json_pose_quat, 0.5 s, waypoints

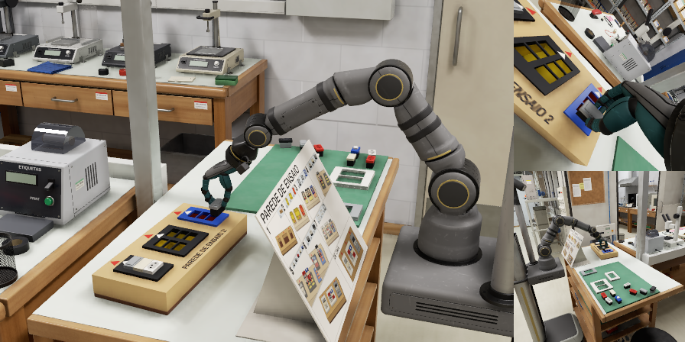R 599 38 106, -2 -1 -100, 100 -5 -1, 19, tips 14 23 104, 17 55 105, 3 54 104. Base. Camera 21 1417 793, 30 -88 -38, -95 -33 0
{"arm": {"position": [0.599, 0.038, 0.106], "rotation": [0.002, -0.723, -0.691, 0.009], "gripper": 0.019, "thumb": [0.014, 0.023, 0.104], "index": [0.017, 0.055, 0.105], "middle": [0.003, 0.054, 0.104]}, "base": [0.000, 0.000, 0.000]}

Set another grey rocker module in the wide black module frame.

{"arm": {"position": [0.646, 0.178, 0.105], "rotation": [-0.001, -0.735, -0.678, 0.010], "gripper": 0.005, "thumb": [0.013, 0.032, 0.102], "index": [0.018, 0.049, 0.103], "middle": [0.004, 0.052, 0.104]}}
